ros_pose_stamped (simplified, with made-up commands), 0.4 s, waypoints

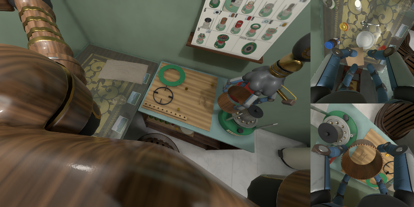R 499 -289 1085, 1 0 -100, 14 99 0, 125, tips 0 -72 179, 72 0 179, 0 73 179, -72 0 179. L -7 733 1210, 0 0 -100, 88 -47 0, 50, tips 0 35 179, 35 0 178, 0 -35 178, -34 0 178. Base. Camera 91 24 1557, 39 16 -91, 37 -93 0
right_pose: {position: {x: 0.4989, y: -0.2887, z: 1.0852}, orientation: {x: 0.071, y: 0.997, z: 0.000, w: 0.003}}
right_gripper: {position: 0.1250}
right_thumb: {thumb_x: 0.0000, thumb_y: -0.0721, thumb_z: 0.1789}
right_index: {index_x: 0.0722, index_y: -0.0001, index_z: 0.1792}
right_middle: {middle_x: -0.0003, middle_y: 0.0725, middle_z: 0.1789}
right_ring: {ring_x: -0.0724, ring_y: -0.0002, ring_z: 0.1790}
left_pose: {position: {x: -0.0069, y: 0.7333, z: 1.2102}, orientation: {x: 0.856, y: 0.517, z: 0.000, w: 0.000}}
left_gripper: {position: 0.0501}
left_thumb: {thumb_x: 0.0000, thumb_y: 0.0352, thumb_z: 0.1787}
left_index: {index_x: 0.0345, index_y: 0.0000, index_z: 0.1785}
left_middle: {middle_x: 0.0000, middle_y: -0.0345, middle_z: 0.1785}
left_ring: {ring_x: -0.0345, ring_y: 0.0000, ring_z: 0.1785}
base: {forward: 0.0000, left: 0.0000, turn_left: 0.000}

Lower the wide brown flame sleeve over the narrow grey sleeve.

right_pose: {position: {x: 0.5166, y: -0.3831, z: 1.1004}, orientation: {x: 0.078, y: 0.997, z: -0.001, w: 0.002}}
right_gripper: {position: 0.1101}
right_thumb: {thumb_x: 0.0000, thumb_y: -0.0602, thumb_z: 0.1778}
right_index: {index_x: 0.0528, index_y: 0.0003, index_z: 0.1770}
right_middle: {middle_x: -0.0002, middle_y: 0.0537, middle_z: 0.1769}
right_ring: {ring_x: -0.0537, ring_y: 0.0002, ring_z: 0.1769}
left_pose: {position: {x: -0.0075, y: 0.7329, z: 1.2106}, orientation: {x: 0.856, y: 0.517, z: 0.000, w: 0.000}}
left_gripper: {position: 0.0505}
left_index: {index_x: 0.0349, index_y: 0.0000, index_z: 0.1786}
left_middle: {middle_x: 0.0000, middle_y: -0.0349, middle_z: 0.1786}
left_ring: {ring_x: -0.0349, ring_y: 0.0000, ring_z: 0.1786}
